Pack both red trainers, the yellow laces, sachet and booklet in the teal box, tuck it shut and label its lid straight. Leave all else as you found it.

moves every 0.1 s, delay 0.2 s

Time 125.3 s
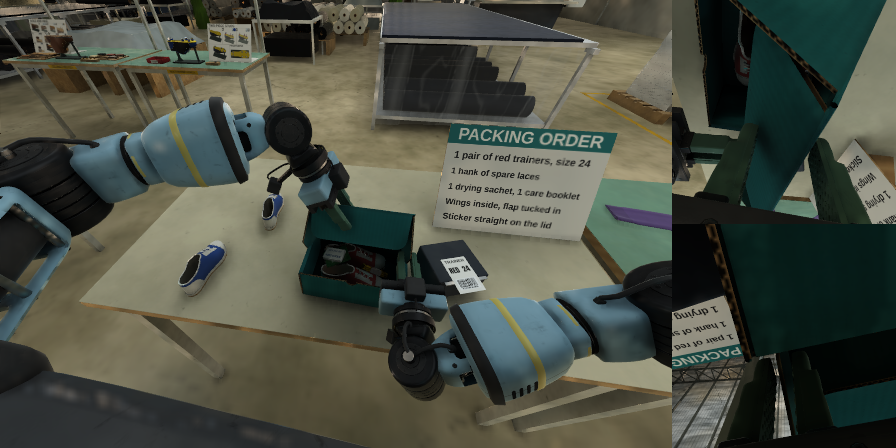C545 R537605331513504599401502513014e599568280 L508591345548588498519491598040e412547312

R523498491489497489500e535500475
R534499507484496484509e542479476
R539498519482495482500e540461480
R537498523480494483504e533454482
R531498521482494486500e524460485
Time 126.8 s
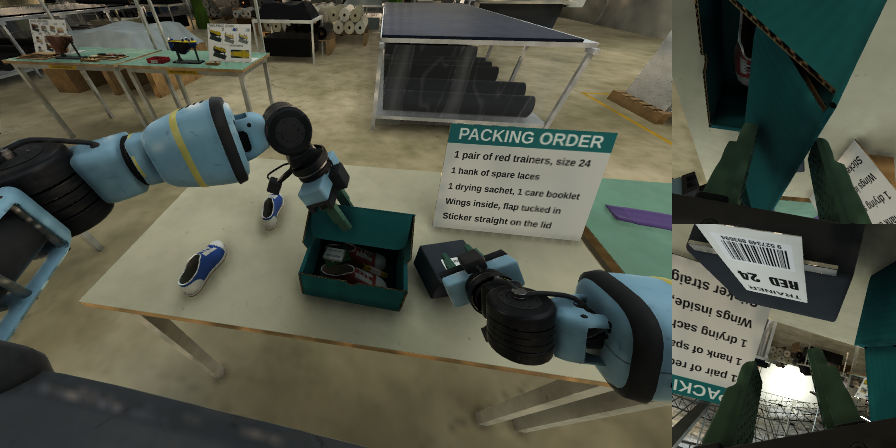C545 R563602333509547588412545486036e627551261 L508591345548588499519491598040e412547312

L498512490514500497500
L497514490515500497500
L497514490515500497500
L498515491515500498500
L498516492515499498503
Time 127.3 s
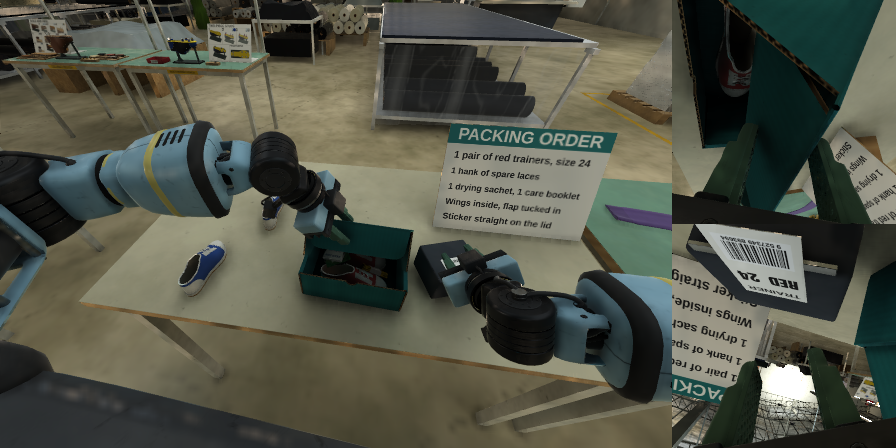C545 R563602333509547588412544486036e627551261 L507596340552583521518465592040e404549309

L498516492513500498500
L498515492510500498503e493511495
L498513493507500498500
L498511494504500499508
L498510493498500501500
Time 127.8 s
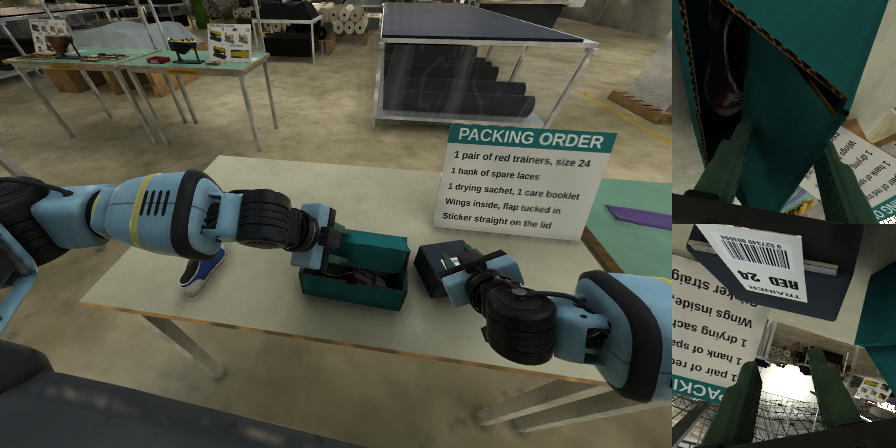C545 R563603333509547588412544486036e627551261 L506603335555573540516443581048e399555306

L499507493494500501507
L499504493490500502500
L498502493487500503506
L498501492484500503500
L498502491484500503500
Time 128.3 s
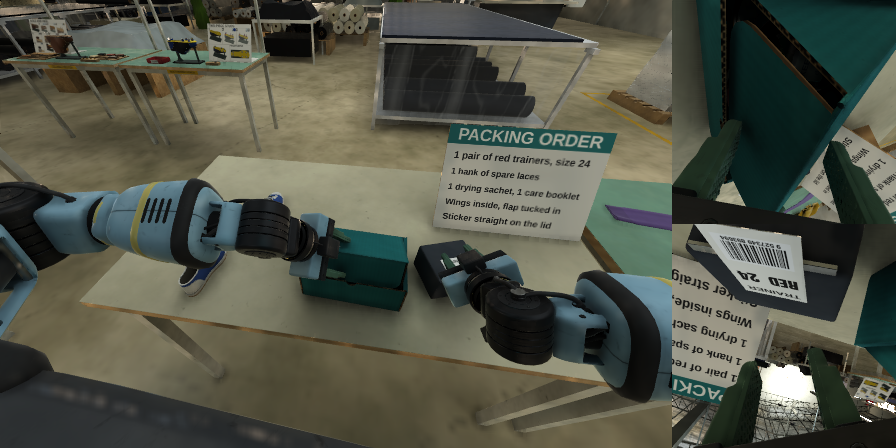C545 R563603333509547588412544486036e627551261 L506606331554577533517451586069e399557306

L498506491483500504500
L499511490483500504500
L499514492487500502500
L499516494491500501500
L499515496494500501500e502504501
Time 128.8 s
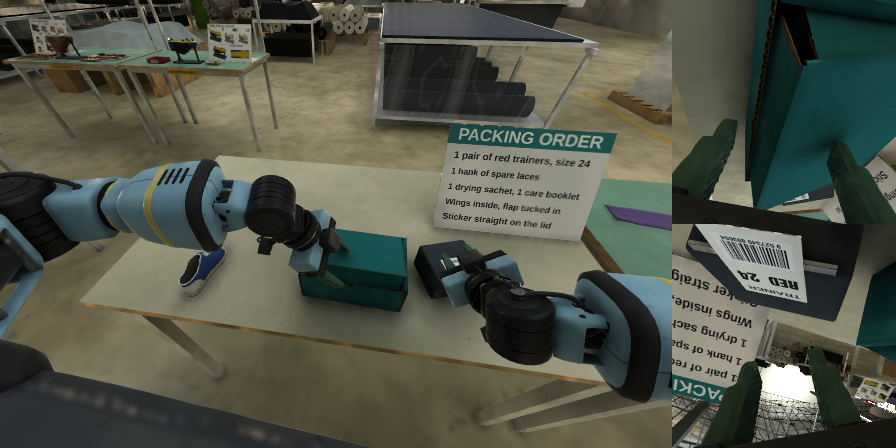C545 R563603333509547588412544486036e626551261 L505609327549587509519479596070e401554307

L500511498
L500507499
hold
hold
hold
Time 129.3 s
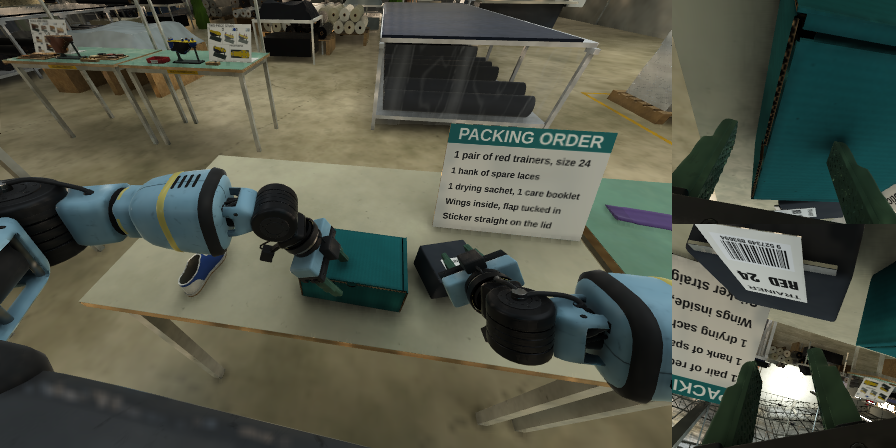C545 R563603333509547588412544486036e627551261 L504614325549587503519486597070e402556308

R499500499500497498500 L497490499
R498500498501493496503 L494479499
R497500497503489494500 L490470502
R496501496503486492503 L485470505
R496500496503483490500e510492487 L475478515
R496500495503480488503e510490485 L466489525
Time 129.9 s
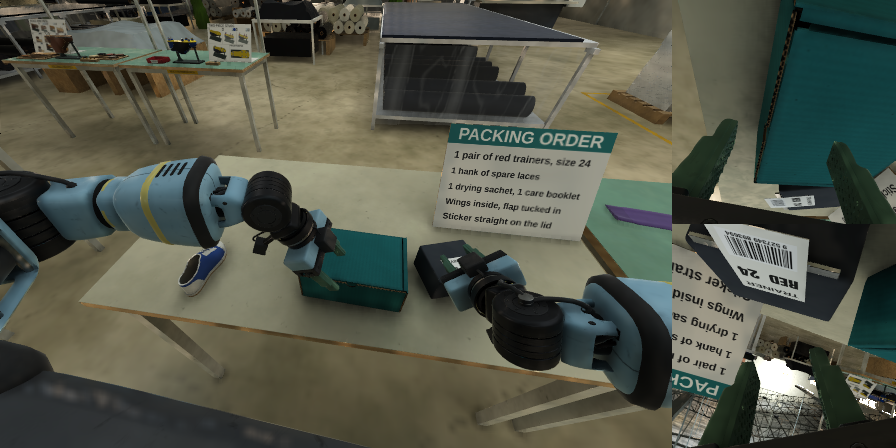C545 R562603332503544590416550478039e628550259 L502607325549587503519486597070e400553307

R496501494501478487500e512487482 L461496531
R497502494498477486504e512489480 L459498533
R499502493497478486500e512491479 L459499533500500501500
R502502491496479485503e510491480 L460500533
R508500487495481482500e509486480 L463500532500500500500
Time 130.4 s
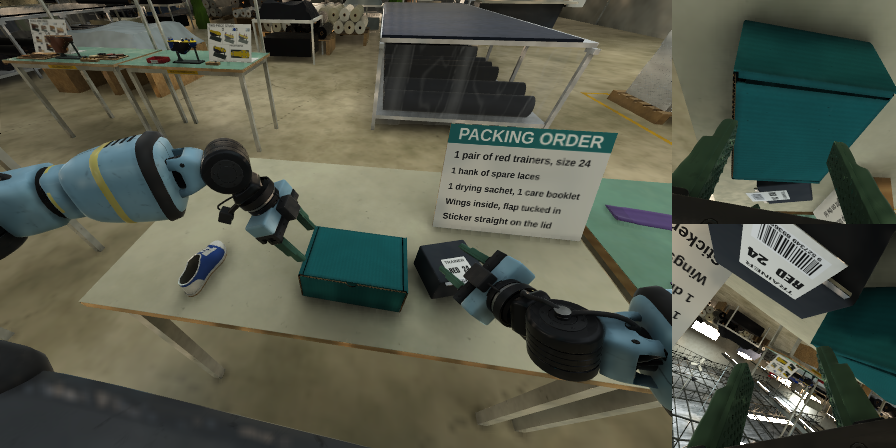C545 R560603329479544587443567453049e634545250 L484600339549587503519486597070e389550300

R515499482495484480500e508486478 L466500529
R524498477498488478500e511491470 L474501522
R531497474502493478500e513503461 L483501515
R533496474505497481500e513513455 L492500508
R531496478506499484500e510516456 L498499503
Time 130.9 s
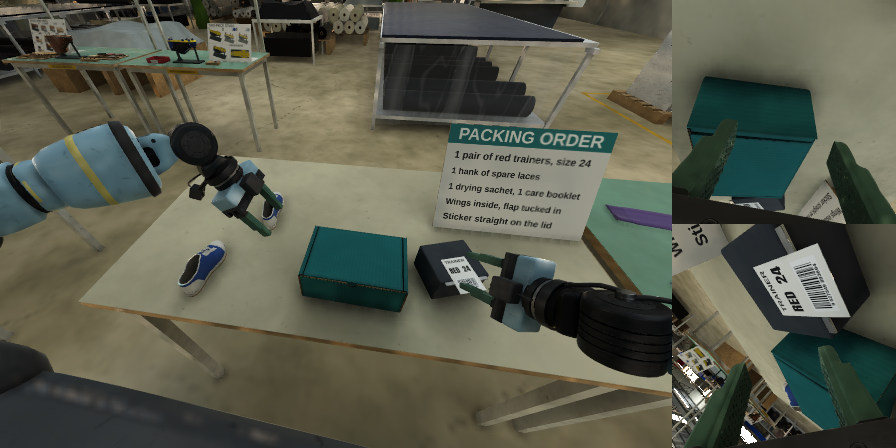C545 R566602320471559576487576436052e640539237 L465600354548588503519486597070e384550297

R524498483505500488500e505514466
R517497489503500492500e503509474
R509498495502500496500
hold
hold
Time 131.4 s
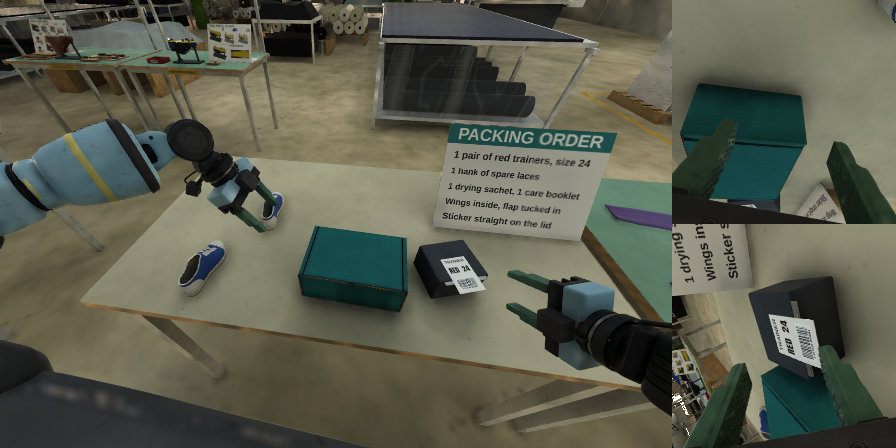C545 R581601310484558580510582443052e644546216 L462600357548588503519486597070e384551297

R495506504
R489512509
R484517513
R482519515
R485517514
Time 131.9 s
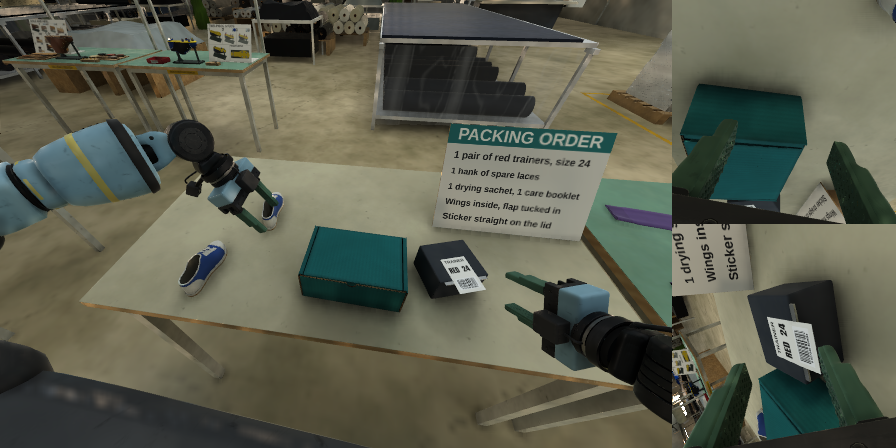C545 R579603311485557581510582444052e644547220 L462600357548588503519486597070e384551297

R490514512
R494512512
R497510513
R497509513
R498508511
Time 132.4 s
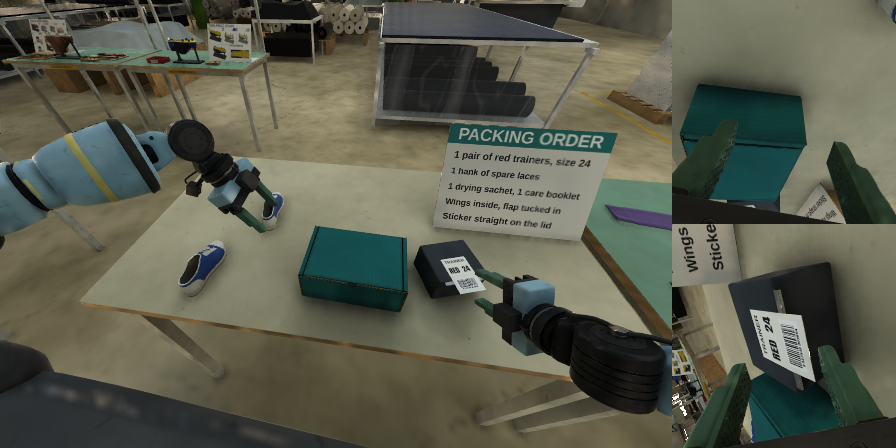C545 R572612319485557581510582444052e640550235 L462600357548588503519486597070e384550297

R499505506
hold
hold
R500500500500500500460
R500500500500500500460
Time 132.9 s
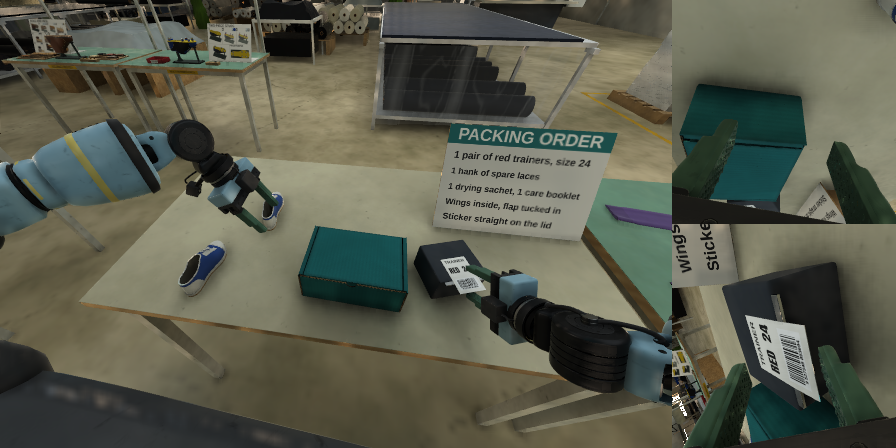C545 R571615323485557581510582444052e638552240 L462600357548588503519486597070e384550297

R500500500500500500460
R500498502500500500466
hold
hold
hold
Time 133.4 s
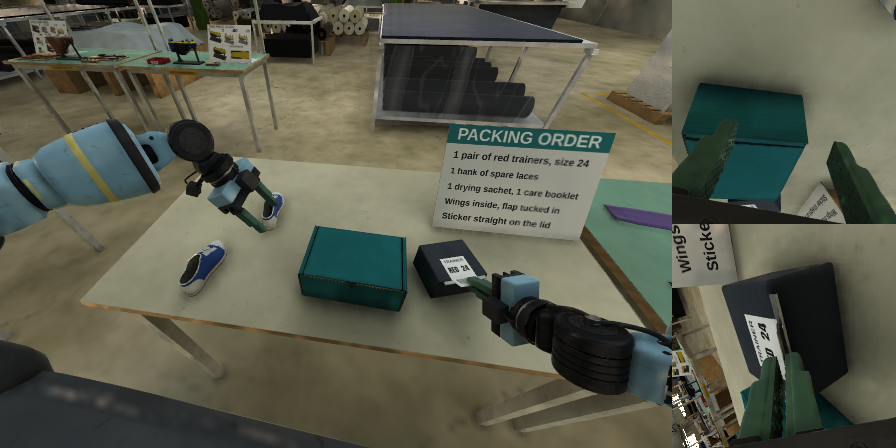C545 R572615323485558580510582443001e639551240 L462600357548588503519486597070e384551298

hold
hold
hold
L500500500
R500497498
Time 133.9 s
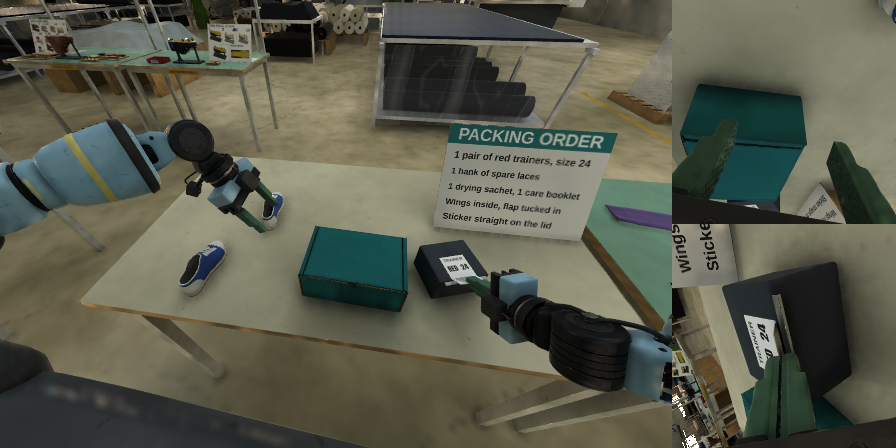C545 R571615324485558580510582443000e638551240 L462600357548588503519486597070e384551297

R501490496
R501484493
R501482493
R501481493e503490491
R500477491e504487489
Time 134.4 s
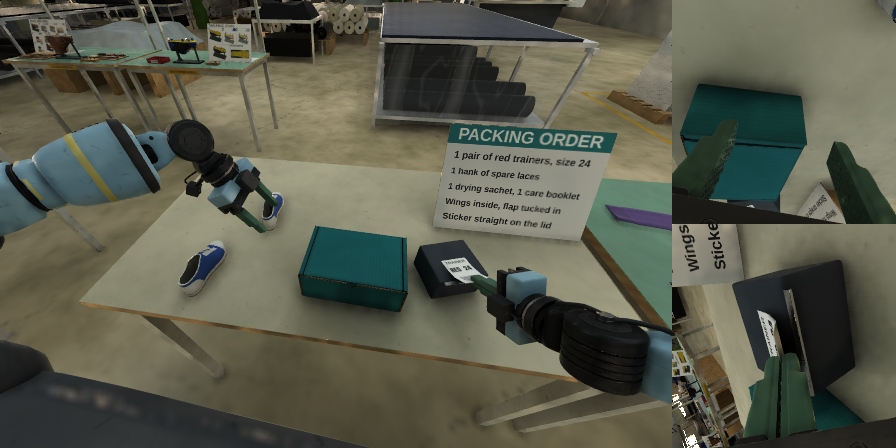C545 R572610322485558580510582443000e639550238 L462600357548588503519486597070e384551297

R493477494501501500500e500490499
R481482503502502500500e493493520
R469488513503503500500
R459494521503504500500
R454496523504504500500
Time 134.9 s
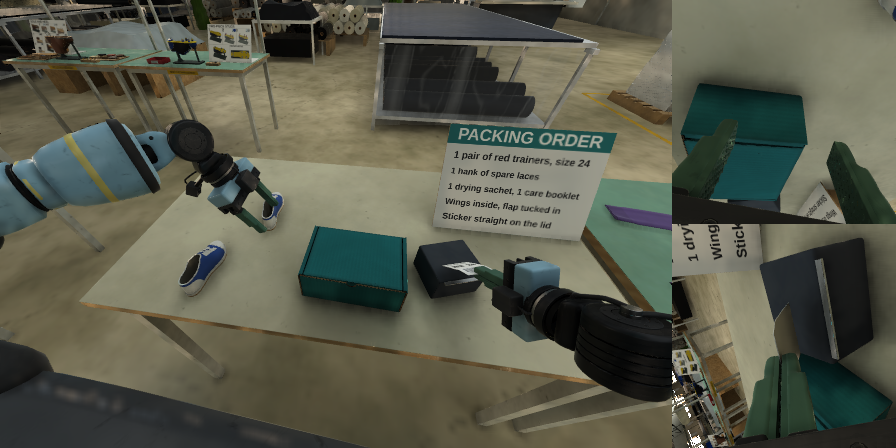C545 R567599320487556582509583445000e639544238 L462600357548588503519486597070e384550297

R452497521505504499500e460506558
R452497517505505499500e454508554
R451496515505506499500e450509549
R451497512504507500500e445511544
R450497510504509500500e440512540
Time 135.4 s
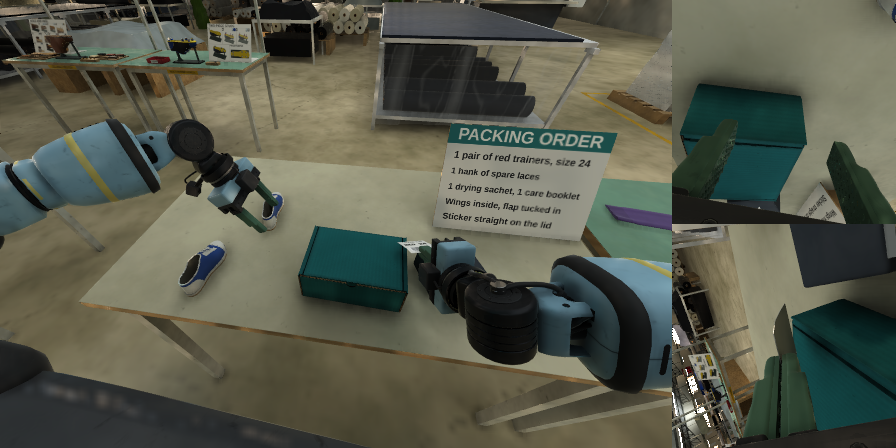C545 R541598331494549587505587451000e620547268 L462600357548588503519486597070e384550297

R453497508502511501500e440512532
R456496507499512502500e443511524
R464497505497511502500e450507517
R474498503497509501500
R484497502498506501500
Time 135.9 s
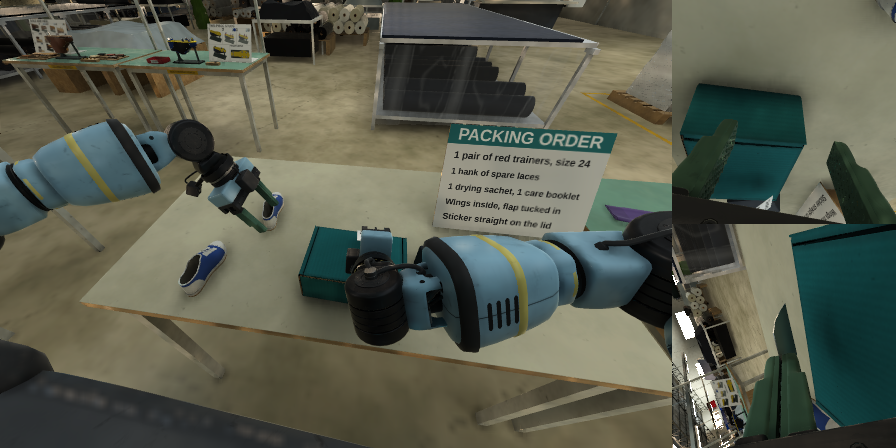C545 R516596336511547587495588453000e589553288 L462601357548588503519486597070e384550297

R493499501
hold
R501500500
hold
R500505500
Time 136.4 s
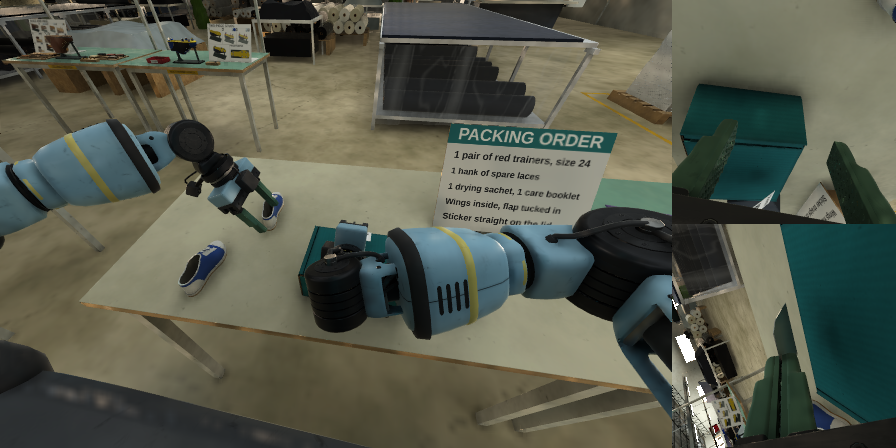C545 R510595336517550585490587451000e577555291 L462600357548588503519486597070e384551297

R499515498
R499522497
R499523497500499500500
R499520497
R499515497
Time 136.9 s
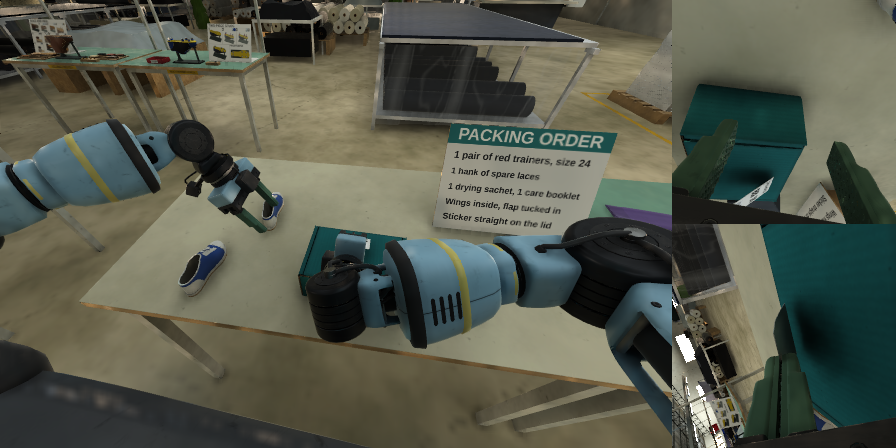C545 R510602335516550585490587451000e577558291 L462601357548588503519486597070e384551297

R499513497
R499513497e497504500
R500513498
R500512498
R500509498
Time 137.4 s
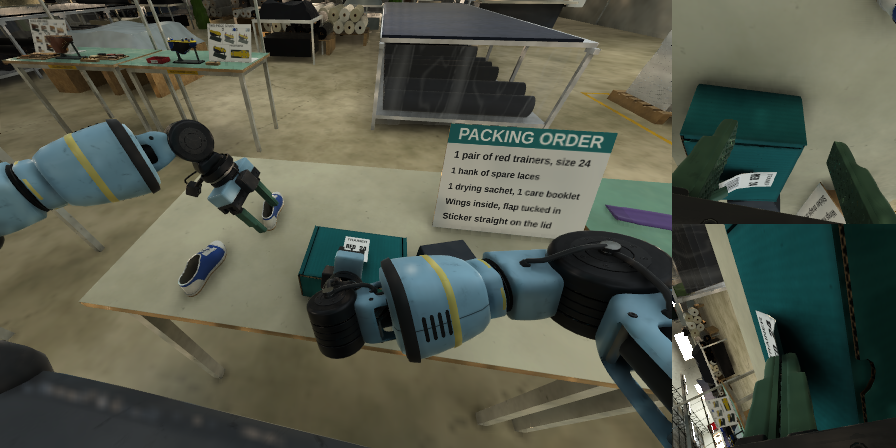C545 R509610334516550585491587451000e576563290 L462600357548588503519486597070e384550297

hold
R500502499499500499510
R500499499499500500509
R500496497499500500508
R499494493
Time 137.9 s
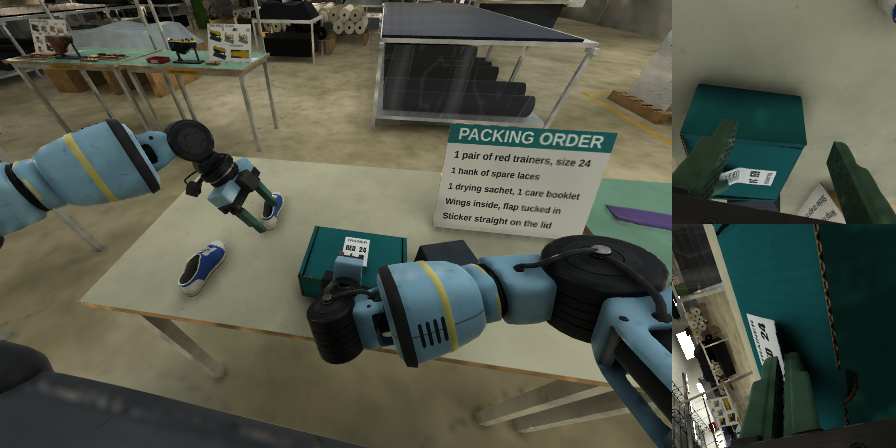C545 R509612334516549586491587452009e575565290 L462600357548588503519486597070e384550297

R498490488
R497486485
R496485484
R497485487
R498489493
